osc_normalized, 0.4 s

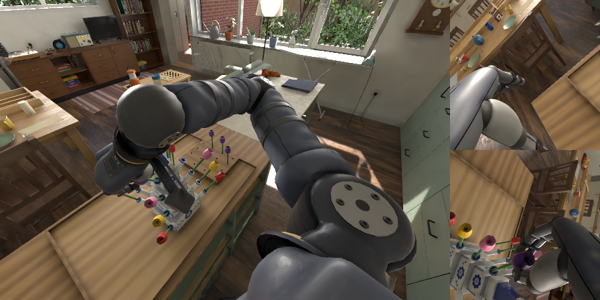R 399 -97 403, 45 -36 -81, 33 92 -23, 19, tips 15 30 124, 24 64 125, 6 64 125, -10 43 56, -22 42 51. L 534 295 454, 0 0 -100, -100 0 0, 96, tips 15 12 123, 21 -106 124, 4 -106 125, -13 -107 122, -28 -104 102. Base. Head -46 43. Camera 108 -59 702, 51 -52 -68, -72 -70 0

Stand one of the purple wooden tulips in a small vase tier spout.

[0.046, -0.039, -0.085, 0.000, 0.000, 0.000, 0.91, 0.000, 0.000, 0.000, 0.000, 0.000, 0.000, 0.000, 0.000, 0.000, 0.000, 0.000, 0.000, 0.000, 0.000, 0.000, 0.000, 0.000, 0.000, 0.000, 0.000, 0.000, -1.00, 0.000, 0.000, 0.000, 0.000, 0.000, 0.000, 0.000, 0.000, 0.000, 0.000, 0.000, 0.000, 0.000, 0.000, 0.000, 0.000, 0.000, 0.000, 0.000, 0.000]
